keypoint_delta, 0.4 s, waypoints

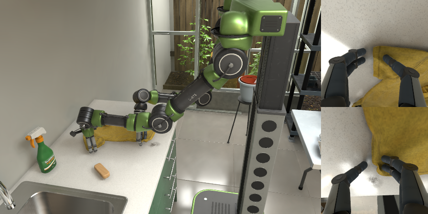R -138 834 1105, 0 100 0, 19 0 98, 32, tips 0 -25 146, 12 24 147, -12 24 146. L -394 834 1062, 0 100 0, -42 0 91, 39, tips 0 28 145, 12 -27 147, -12 -28 146. Base. Camera 994, -2 50 87, 100 5 0

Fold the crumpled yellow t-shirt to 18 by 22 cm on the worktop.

R500502504504501516497501481t500508498i500493498m500494499 L497501504508500484494500516t500491499i500508499m500507499 B500500500
